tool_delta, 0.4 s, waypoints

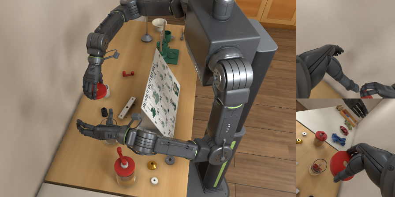R -210 842 798, 0 100 0, -26 0 -97, 79, tips 13 -6 105, 17 85 105, 3 86 105, -10 83 102, -23 81 89. L -182 747 585, -52 10 85, 85 10 51, 81, tips 13 20 97, 17 -97 99, 3 -99 99, -11 -100 96, -23 -96 80. Base. Camera 1972, 0 75 66, 100 0 0

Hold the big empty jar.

R501500500500500500486t498543498i498476502m501485500r502492501l500500500 L397585596503497493500t500500500i500498499m500499500r500500500l499499499 B500500500
